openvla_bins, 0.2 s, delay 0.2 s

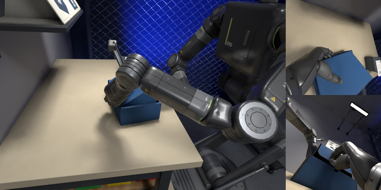R 55 -26 730, -93 14 -35, 6 -86 -51, 0, tips 15 44 123, 21 55 125, 4 55 126, -12 55 121, -27 57 109. L -76 -25 673, 22 -2 97, 84 -51 -21, 91, tips 15 6 124, 22 -100 125, 4 -98 125, -12 -102 121, -28 -100 105. Base. Camera 1234, 8 -86 -50

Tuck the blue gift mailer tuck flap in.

126 127 127 129 129 126 18 128 120 130 128 128 128 127 129 127 128 128 128 128 128 128 128 128 128 129 128 127 239 128 128 128 128 128 128 128 128 128 128 128 128 128 128 128 128 128 128
